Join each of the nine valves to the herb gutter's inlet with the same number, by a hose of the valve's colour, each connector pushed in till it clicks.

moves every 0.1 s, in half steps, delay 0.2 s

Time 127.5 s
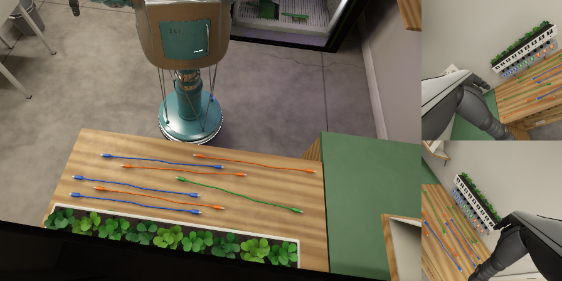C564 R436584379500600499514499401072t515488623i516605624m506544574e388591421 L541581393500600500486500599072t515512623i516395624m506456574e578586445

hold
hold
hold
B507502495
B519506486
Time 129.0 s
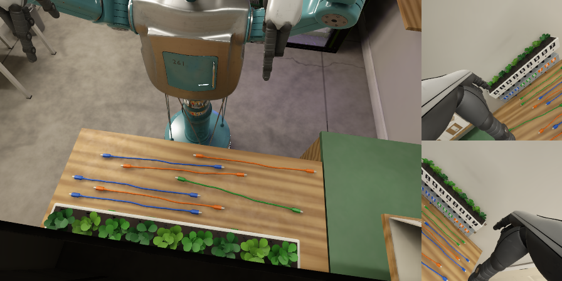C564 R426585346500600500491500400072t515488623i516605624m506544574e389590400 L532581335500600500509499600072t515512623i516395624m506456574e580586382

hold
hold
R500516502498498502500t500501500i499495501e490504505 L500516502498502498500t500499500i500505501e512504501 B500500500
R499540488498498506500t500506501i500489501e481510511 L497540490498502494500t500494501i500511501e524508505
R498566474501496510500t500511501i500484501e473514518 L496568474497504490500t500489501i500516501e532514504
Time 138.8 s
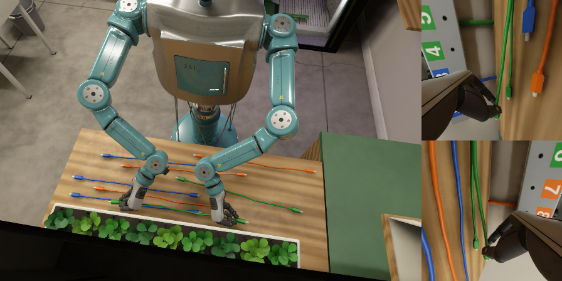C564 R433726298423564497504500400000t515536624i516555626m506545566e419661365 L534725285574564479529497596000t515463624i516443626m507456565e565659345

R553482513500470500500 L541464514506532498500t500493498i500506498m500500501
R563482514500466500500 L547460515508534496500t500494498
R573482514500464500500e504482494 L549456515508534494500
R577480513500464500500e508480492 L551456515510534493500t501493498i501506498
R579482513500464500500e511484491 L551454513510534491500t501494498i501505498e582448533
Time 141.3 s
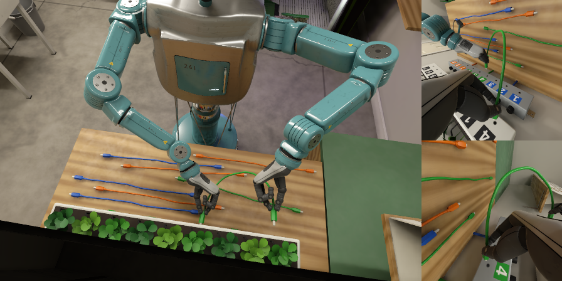C564 R506709286489564424599501487000t515536625i516555626m506545566e433643359 L553668284522556420586450489000t515462624i516443625m507456566e613618366

Rt500506498i501493498
Rm500500501 L500498500
R500500500
hold
hold
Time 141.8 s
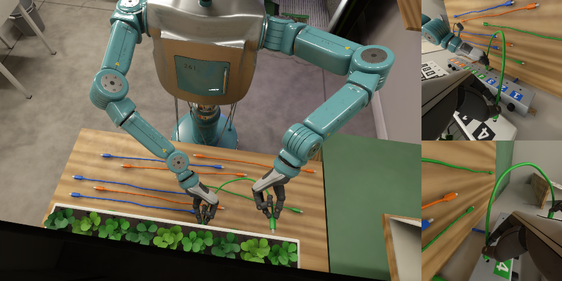C564 R506709281490564424599500487000t515537625i516555626m506545564e437643358 L552669280522556420586450489000t515462624i516443625m507456566e610618363

R500498496500494500500 L502502494504506500500
R499496490500492500500 L501504488506512500500
R499498488500494500500 L501506486506510500500
R501500490 L499504486
R499500490 L497500488
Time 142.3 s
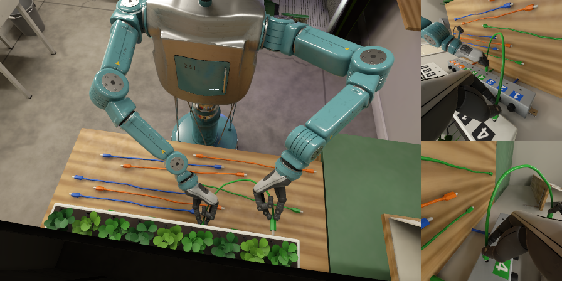C564 R506708279492564424599501490000t515536625i517555626m506545565e437642358 L552669278519557420585450485000t515462624i516443625m507456566e610619362

R499500490 L497498490
R498500492 L498498492
R496502494 L498496492t500493498i501507498
R494504492t500508498i501491497 L498494492t500492498i501508498m500499499
R493504490t500509498i501490497 L497490490t500491497i501509497m500499498
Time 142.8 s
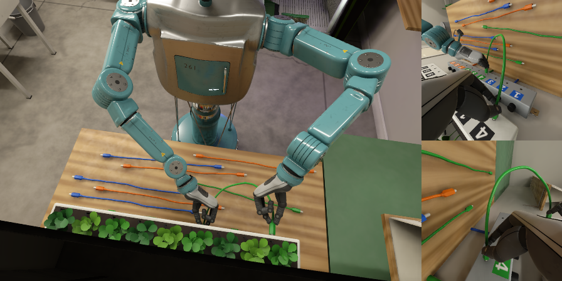C564 R506708277493564424600500491000t516536624i517555626m506545565e440642358 L552669276518559421585450482000t516462624i516443625m507456566e608620361

R493504488t500510497i501489496m500500499 L497492488t500490497i501510497
R493502488t501512497i502488496m500500498 L499496486498500500500t500489497i502511496m500500498
R495502488t501513496i503487495 Li502512496
Rt501514496i503486495 Lt500489496
Lm500500499
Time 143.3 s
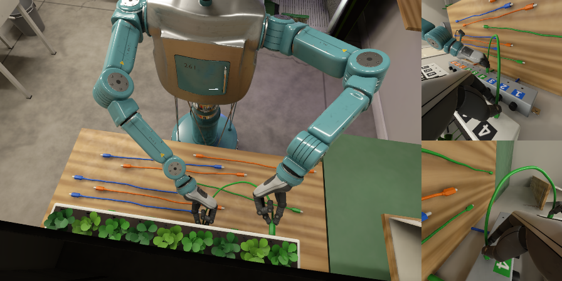C564 R505709277493565424600500491000t516537625i516555626m506545564e440642358 L551668276518559421585450482000t516461624i516443626m507455564e607620360

Lt500489496
L499500490
hold
R493502488t500517493i501481492 L499500488t500485495i502516494
R487502483t500518493i501480492 L499502484t500484494i502517493e494494498
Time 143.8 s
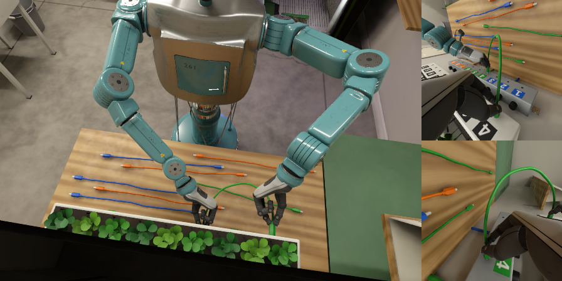C564 R505709277493565424600500491000t517538625i518555626m506545563e440642358 L551668275518558421585450482000t517461624i517444626m507455563e607620360

R485502479 L499502478t500483494
R484502473i502480492 L498498472
R488502473 L500498468
R488502469 L502500464
R488502467 L502502464
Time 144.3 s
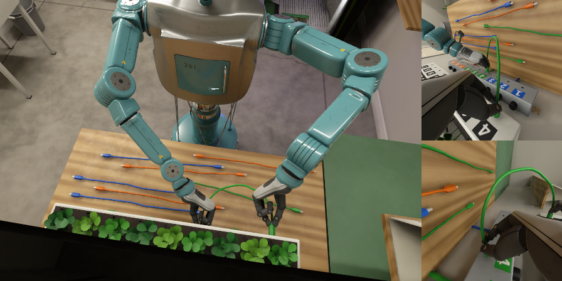C564 R504709275494565424600500492000t519538624i523554627m506545563e441642358 L551668274518559421585450482000t518460624i516443625m507455563e606619359

hold
hold
hold
hold
R489502481498502500500t499515494i500481492 L503500478t499486494i503516494
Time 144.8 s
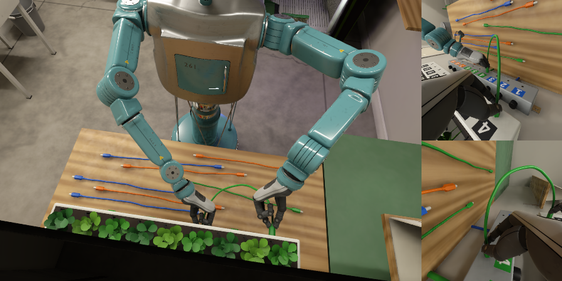C564 R504709274494565424600500492000t518539624i519556627m506545563e443641358 L551668273518559421585450482000t518461624i516444625m507455563e605620358

R491502487t499507497i499489495m500499504 L501500484498500500500t498494497i501508497m500500503
R494502492t498497500i498501498m500499509 L501502490t498504499i500498499m500503506
R496500496498500500500t499492501i499507499m500500508 L502500496t497508500i499494500m499501510
R498498502t498491501i498507499m500500506 L500498502500500500500t497508501i499493501
R503492510500500500500t499492500i498506499 L499494510t497507501i499494501
R505482520500502500500t500497500i498504499m500500502 L493486522498498500500t499503500m500500502
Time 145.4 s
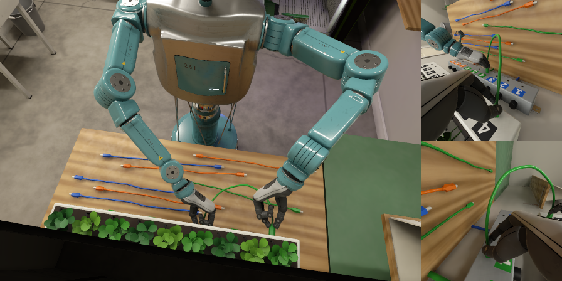C564 R504709274494565424600500492000t516537624i517558626m506544570e441642358 L551668273518559421585450482000t517464623i516442625m507457569e606619359

R502474532500504500500i499501500m500500502 L492478533496494500500t499500500i500500499m500500502
R497478552500506500500t500501500i500499501 L497482552494492500500t500499500i500501500
R494486574500506500500 L506490572494492500500e541480544
R500494594 L513494587
R504496606500502500500 L516494593
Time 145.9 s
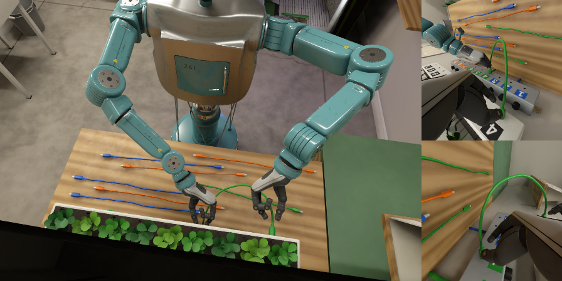C564 R504704281492565424599500489009t515530624i515564625m506544574e434639359 L550664280520557420585450486008t515470624i515437625m506457574e609617363

R507498612 L518498593
R507500612 L518498591500498500500
R505502612500502500500 L516502591500496500500
R499504610500506500500e482522507 L511510589498494502500
R478510596500516500500e484524507 L503532576496484504500
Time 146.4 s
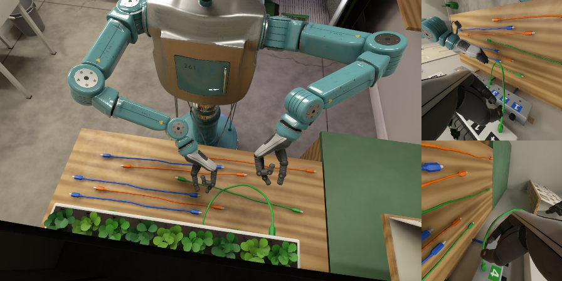C564 R505703308491564424599500487008t515531624i515563626m506544574e420643362 L554663304522555420586450489007t515469624i515437626m506457575e622618377

R452516575502528498500e481530509 L493552556492472508500
R437520546502534498500e477532513 L481562525491466513500e480504471
R429522524502536498500e475530516 L474566500491466513500
R429520514502538498500e477526515 L469568490489466513500
R429520512504538498500e477524515 L470572494489464513500
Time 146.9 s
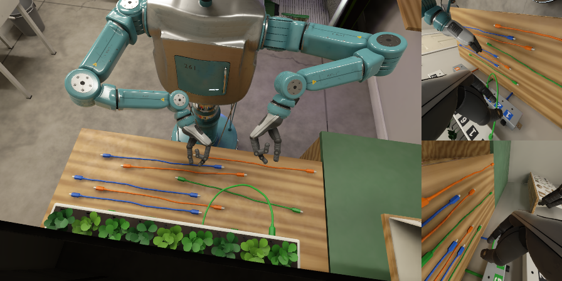C564 R496706331479565427595498470008t515531624i515563626m506544574e415650365 L554672321533552421589455507007t515469624i515437626m506457575e626623380

R428520510502536498500e475524518 L472572506489464515500
R428520508502536498500e475522518 L475568516489464515500
R428518508502536500500 L477564521487464513500
R428518506502536500500 L481562521487464513500
R430518504502536498500 L481562515489466513500
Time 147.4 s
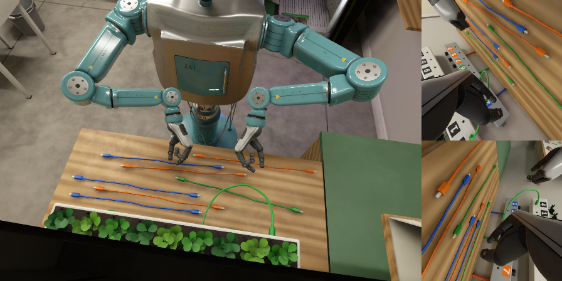C564 R476711334458567439580496441008t515531624i515563626m506544574e408656369 L548691322551550430586467539007t515469624i515437626m506457575e610629360

R428520504502536498500e475514522 L478564507489466513500
R428518504502536498500e477510521 L476566501489464513500
R428520502502538498500e475510522 L474566498489464513500
R428518502502538498500e475510522 L476566497489466513500
R426518500502536498500e473508524 L476566495489466513500
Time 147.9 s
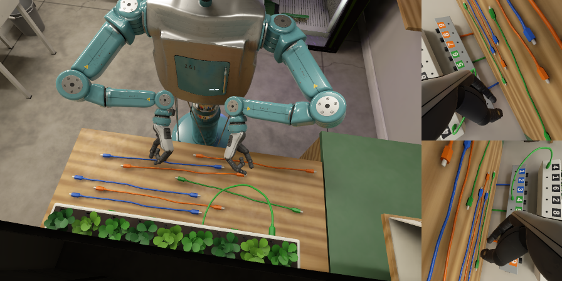C564 R457716337442569457557497418008t515531624i515563626m506544574e401661375 L543707325566550444571482568007t515469624i515437626m506457575e591647348

R424520495502536498500e473504524 L475566487489466513500
R425520482502536498500 L475564477489466513500
R437518456502528498500 L477552449491474511500
R451516425502518500500 L479538421492482506500
R468512404500510500500e515490483 L482520403496490504500e470498496
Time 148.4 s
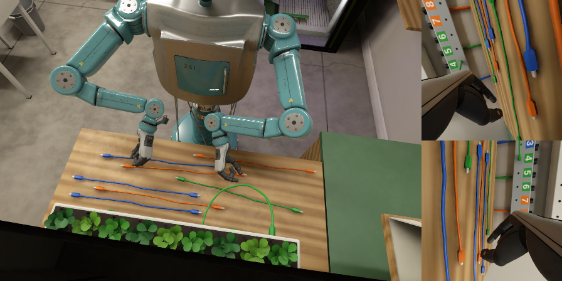C564 R437721336433571480526497404008t515531624i515563626m506544574e394662381 L536725323576553462547497588007t515469624i515437626m506457575e575666348

R482510397e525490474 L484508397e473486492
R488506397e530492472 L486500393e474484494
R488506395e534496472 L486502395e470490496
R490506396e538498472 L486500397e464494498
R490508404e542502471 L488500405e460498500
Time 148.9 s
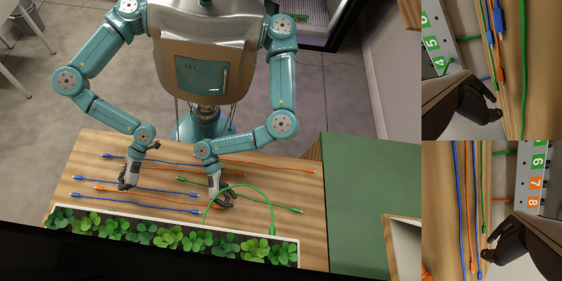C564 R428725313432572487517498401008t515531624i515563626m506544574e398661377 L532730299578554468538501593007t515469624i515437626m506457575e566667347

R494504426 L491500424
R495502448 L493500446
R498502474 L496498472
L499498490
R502500500
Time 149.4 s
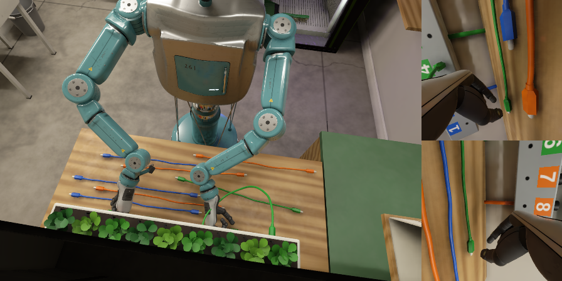C564 R425726291432572487517498401008t515531624i515563626m506544574e408661371 L529731278577554467538501592007t515469624i515437626m506457575e556667348

hold
R500502500
R502512500500502504500 L500500500500504500500
R504524500499506510500 L498502502500506500500
R506534500497506518500 L500510502
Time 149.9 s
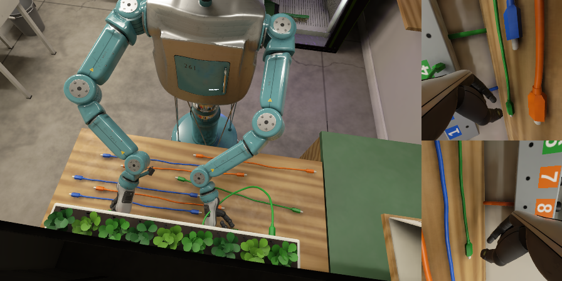C564 R425727290432572486517498402008t515531624i515563626m506544574e409662370 L529731277577554466539502592007t515469624i515437626m506457575e556667348

R506540498497504522500 L500520502500504500500
R504538500497502524500 L498526502
R504532500497502522500 L498526502
R502526500497500514500 L500524500
R500522502498500506500 L500522500
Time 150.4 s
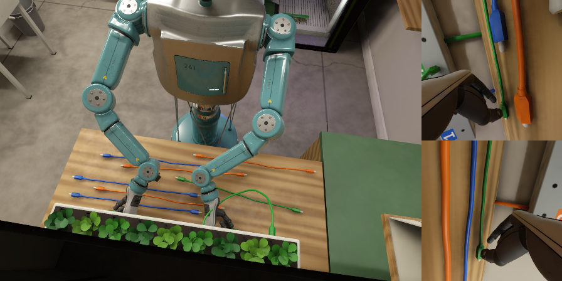C564 R426736290419557488513499401008t515531624i515563626m506544574e421670368 L529736277576554463542502591007t515469624i515437626m506457575e555670349

R498512500 L500514500
hold
R500502500
Lt501500500
Rt501503500i500496500 Lt501498500i500504500
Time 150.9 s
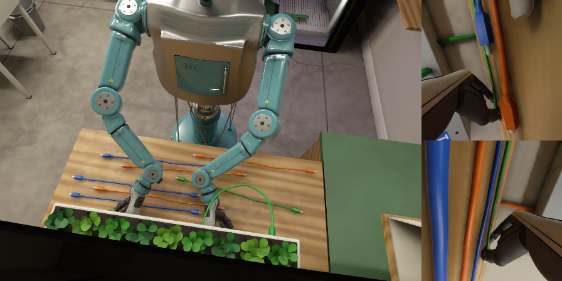C564 R426738290417554488513498401008t514531624i515563626m506544574e424672368 L529738277576554463542502591007t514469624i515437626m506457575e554672350

Rt501505500i501494500 Lt501495500i501506500
R500504500 L500502500i501506500
Rt501505500i501492499 Lt501495500i501507500
Rt501505500i501492499 Lt500495500
Ri501492499 Lt501497499i501506498m500500499
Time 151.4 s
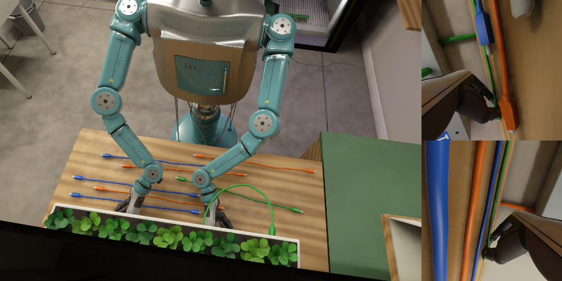C564 R426738290417554487514498401002t514535624i515559626m506544574e424672368 L529738277576554463542502591002t515466624i516441627m506457575e554672350

Rt501504499i501493498 Lt501490497i502513496m500500497
Rt501509497i502488496m500500498 Lt502486495i503516494
Rt502514495i503484494m500500497 Lm500500497
Ri503484495 Lt501487496m500500497
Rm500500497 Lm500500497
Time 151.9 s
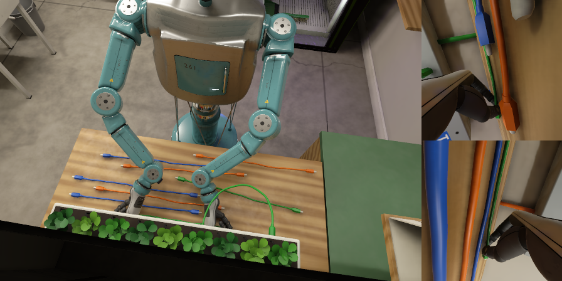C564 R426738290417554487514498401000t515537624i516557626m506544573e424672368 L529738277576554463542502591000t515463624i516445626m506456572e554672350

Rm500500497 Lm500500497
Rm500500497 L500506500m500500497
Ri502485494m500500497
Lm500500497
R498504502m500500497 L500502502502500502500
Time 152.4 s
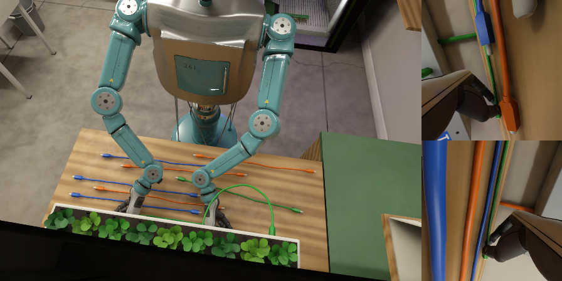C564 R426738290417554487514497401000t515537624i516556627m506544569e424672368 L529738277576554463542502591000t516463624i517445626m506456568e554672350

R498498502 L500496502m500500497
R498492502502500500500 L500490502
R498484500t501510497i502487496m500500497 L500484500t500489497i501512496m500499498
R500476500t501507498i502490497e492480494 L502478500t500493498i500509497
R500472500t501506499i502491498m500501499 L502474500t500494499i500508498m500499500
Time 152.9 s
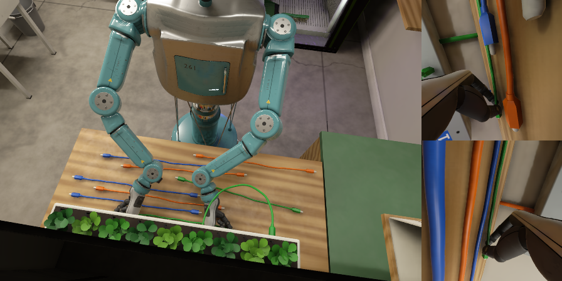C564 R426737290417554488514498401000t515538624i516556626m507544566e423672368 L528737277575555464542502591000t516463624i517445626m506456564e555671350

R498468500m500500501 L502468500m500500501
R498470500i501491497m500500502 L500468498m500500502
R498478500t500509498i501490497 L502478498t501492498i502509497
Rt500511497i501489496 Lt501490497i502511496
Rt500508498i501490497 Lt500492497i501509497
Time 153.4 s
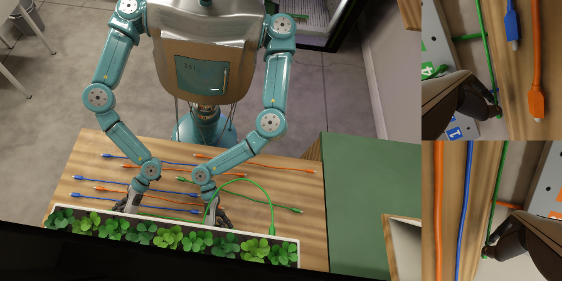C564 R426730290417554488514498401000t515536625i517555627m507544565e420667367 L528730277575555463543502590000t515464625i516445626m506455565e558667348

Rt501510497i502489496 Lt500491498i501510497
Rt501511497i502488496m500500499 Lt501490497i502512496m500500499
Rt501512496i502486495m500501498 Lt501489497i502513496
R500500508t501514496i502484495 L502500508502498500500t501487496i503515495m500500498e504492498
R503498524500500498500t501515495i503483494 L506498526502498502500t501486495i503516494e516490495
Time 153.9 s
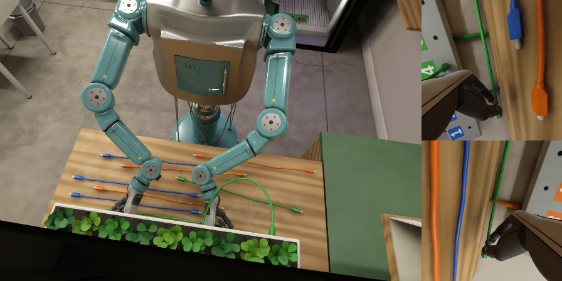C564 R426729291417554488514498401000t515537625i516555627m507544565e420666367 L529729277575555464542502591000t515463625i516445626m506455565e559666347

R507496548502502496500m500500499 L509494548502496504500t501485495e532490494
R512494571502504494500 L514492571504496504500e542492495
R515494587502504494500 L517492587506494504500e546492499
R518492595502504494500 L518490595506494506500e544496501
R518492599502504494500 L516490599504492506500e540500504
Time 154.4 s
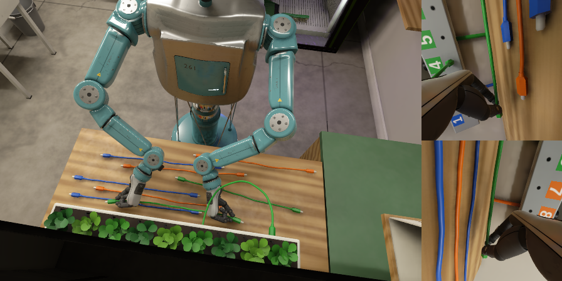C564 R428729302419557489512499401000t516537625i517554627m507545563e414666369 L531728289575557467540501592000t516463625i518445626m506455563e564664346

R520492599502504494500 L516488599504492506500e534504504
R524490597504500494500 L518482597506498504500e534500504
R534486592504490494500 L519472591510508501500e542488503
R541480576504478494500 L521460575512520499500
R541478552502470496500 L517454553512528495500
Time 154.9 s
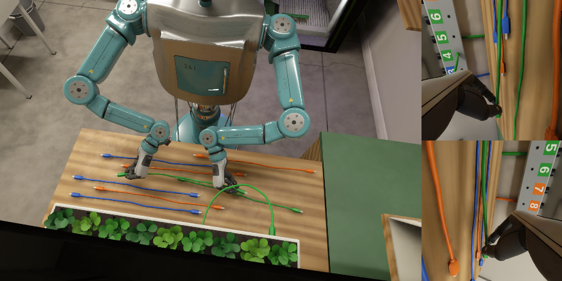C564 R434726327422562490512500401000t516537625i517554627m507545563e405666375 L535724314573562472538498593000t516463625i518445626m506455563e575664347

R540478530502466500500e490482499 L516452531512534493500
R539480514500464500500t500514496i501486495e492476496 L513454513510536493500
R536482506500464500500t500510497i501489496e490478499 L510454505510536493500
R534482502500464500500t500509497i501490497m500500501e488478501 L506454504510534491500t500489497i501512496
R534482498500464500500m500500502e488476499 L504454502508534492500t500492498i500509497
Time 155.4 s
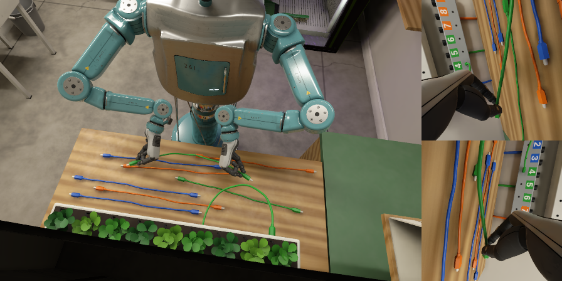C564 R445721336430564469540500408000t515537625i517555626m507545563e401663376 L539712324566563458561488578000t516463625i518445626m506455563e588654348

R536484496502464500500m500499502e490474501 L500452500508536492500m500500501
R538484496502464500500m500499502e490476501 L498450502507536490500m500500502
R538484496500464500500e490476501 L494448502505534488500
R538486496500466498500e490478501 L490450501505534488500
R538484494500466498500e492476502 L486448499505534488500
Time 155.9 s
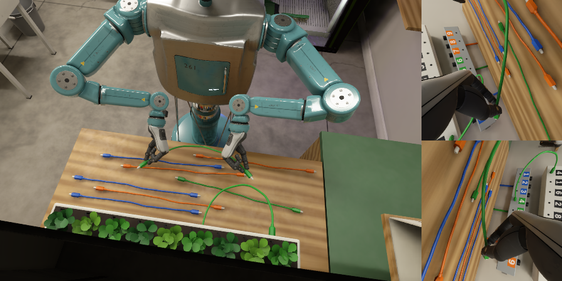C564 R455716335443564449567501426000t515536625i517554626m507544565e398657376 L539700324555561443581477553000t515463625i516445626m506455564e599641352

R540486492500464500500e492474500 L484446501505534488500
R542486491500464500500 L480444501505534486500
R539488490500466500500 L478446501505534486500
R537488486500468500500 L476444499505534486500
R537488482500468500500 L476444495503534486500e501452514
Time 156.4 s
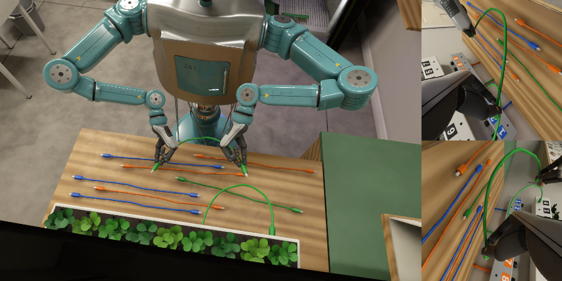C564 R466712333462564433587500451000t515536625i517554626m507544566e396651376 L534685324542558430590464525000t515463625i516445626m506455565e605629356

R537488476500466498500 L475444485503534486500
R534490460502468498500 L474448471503532486500t501491497i502511497
R528490436502470500500 L473456452503528488500i502510497
R519490417500476500500t500512497i501489497e521468483 L478468433501520490500t501490497i502512496
R504494406500486500500t501513496i502488496m500501499e525476480 L483482419502512496500t501488496i502513496m500500499
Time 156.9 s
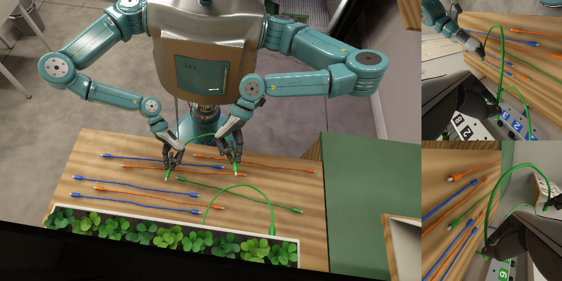C564 R476710325483564425598500478000t515536625i517554626m507544566e396645375 L527671319527556421588453496000t515463625i516445627m506455565e605618359

R494498400t501514496i502487496m500501498e527486480 L487492415t501487496i502514495
R488500399t501515495i502485495e533492478 L487498413500502500500t501486496i502515495m500500498
R488500405t501516495i502484494m500500498e533494480 L489500415t501484495i502516494
R489500415e535498480 L491504422
R492500430e529502484 L494504434
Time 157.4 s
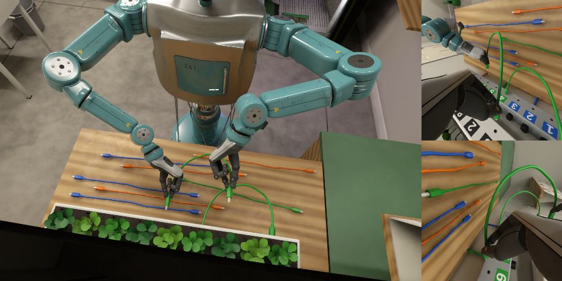C564 R476709299490564424599501487000t515536625i516553626m507545564e403639370 L523668297522556420586450489000t515464625i516446626m506455564e599617356

R495500446t501512496i502488496e525506486 L495506448498500500500
R496500464t500511496i501489496e521502489 L496504466t501486495i502514495
R497500484t500509497i500491497m500500501e510500495 L499502484t501490497i502510497
Rm500500502e500502500 Lt501491497i502509497m500500501
hold
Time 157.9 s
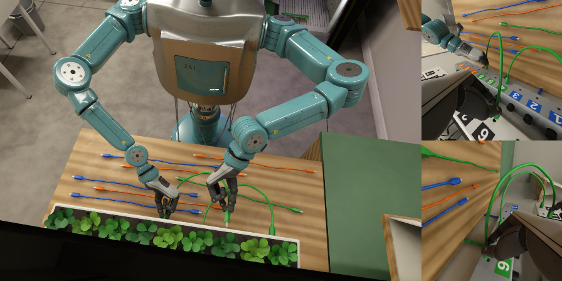C564 R475709284490565424599501487000t516536625i517554626m507545563e411639366 L521669283523556420586450489000t515463625i516446626m506455563e592619351

Rm500500502 Lm500500502
Lt500489497
hold
hold
R504498496 L496500498
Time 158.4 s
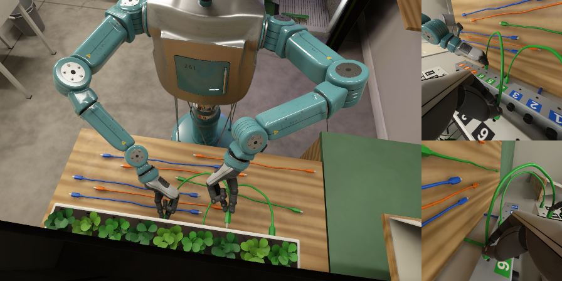C564 R475709284490564424599500487000t515536625i516555626m507545565e411639366 L521669283522556420586450489000t516465625i517448626m506455565e592619351

R505496490 L492502492
R505494488 L491502490
R501498488 L495500490
R499498490 L499498490
R499500490 L499500490
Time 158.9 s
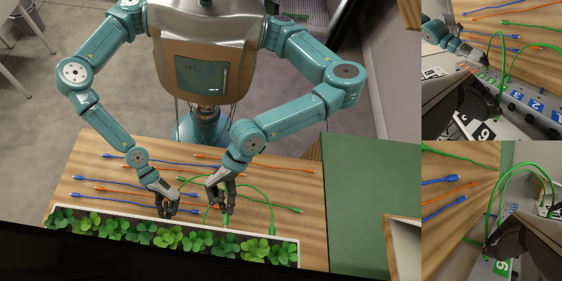C564 R475708282490564424599500487000t515536625i516555626m507545565e413639365 L520669282523556420586450489000t516466625i517448626m506455565e590620351

R500500492 L498500492
R496502492t501510497i502490497 L498496494
R494504492t501511497i502488496 L500494492t500487497i501509497
R493504490t501512497i502487496m500500499 L499496490t500486496i501510497
R493504488t501514496i502486495m500500498 L501498488t500485496i501511496m500500499
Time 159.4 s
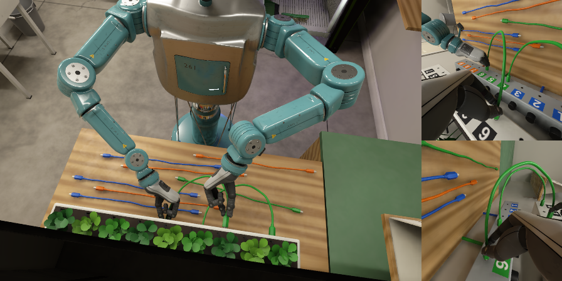C564 R475708281490565424599500487000t515536625i516555626m507545565e414639364 L520669281522556420586450489000t516466625i517448626m506455565e589620350

R495502486t501515496i503485495 L501498486t501483495i502513495m500500498
R495502486498500500500t501516494i503484494 Lt501483495i502515495
Rt501516495m500500499
R493502488 Lt501483495
hold
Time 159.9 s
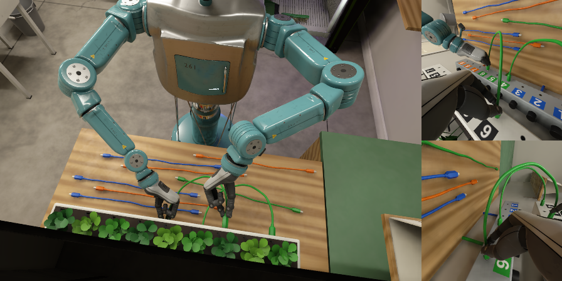C564 R475708281490564424599500487000t516537625i518554626m507545564e414640364 L520668280522556420586450489000t516464625i517446626m506455563e589620350

Rt500517494i502482493 Lt501482494i503517494
R491500485t500520493i502479492 L503504484t501479492i504521492
R485500481t500521492i502478491 L503508478
R485500479500500500500t500521492 L502508474
R486500473 L502502470t501478492i504520492
R486502467 L502500466
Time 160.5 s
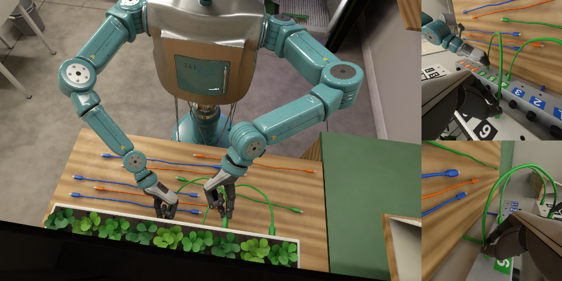C564 R474708280491564424599500488000t517537625i519554626m507545563e414640364 L520668279522556420586450489000t516464626i516447626m506455563e588620350

R486502465 L502502462
R486502465
hold
hold
hold
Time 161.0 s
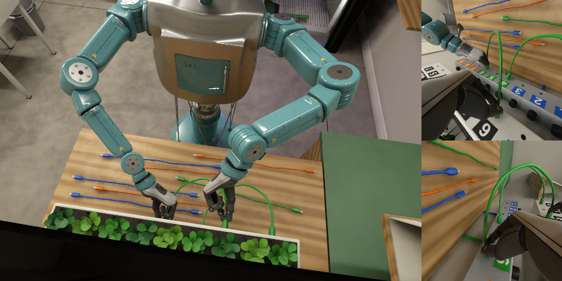C564 R474708278492565424599500489000t517537625i518554626m507545563e416640364 L519668278522556420586450489000t517465626i516448626m506455563e587621349

hold
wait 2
R487504479t500520492i502479491 L505502478
R489504485498502500500t499514495i501487495m500500503 L503502484t499485494i502511495m500500502
R491502490t498502498i499500498m500500506 L503502490t498496498i500498499m500500506
R496502496t498495499i498509499m500499510 L502502496500500500500t498504499i499491500m500503509e502490504
